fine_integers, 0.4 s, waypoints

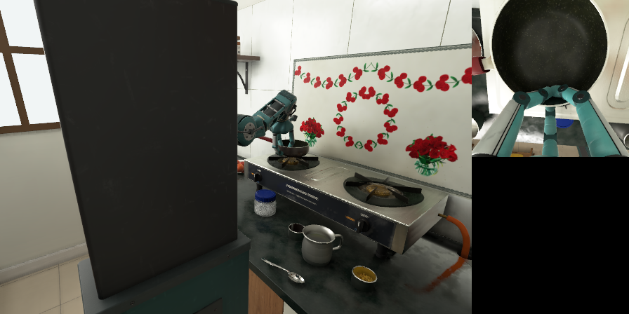R 266 -651 212, 2 -21 -98, -91 41 -11, 0, tips 0 -3 152, 7 4 152, -12 7 151. Base. Camera -434 100 503, 78 -56 -30, -58 -81 0
26568,-65127,21227,16312,-25577,2867,0,0,-343,15192,682,394,15216,-1178,680,15125,0,0,0

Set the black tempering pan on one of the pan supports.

26492,-65035,20259,16298,-25569,2943,2275,0,1862,13718,-2058,-1151,12978,1336,-749,13289,-9,0,-2
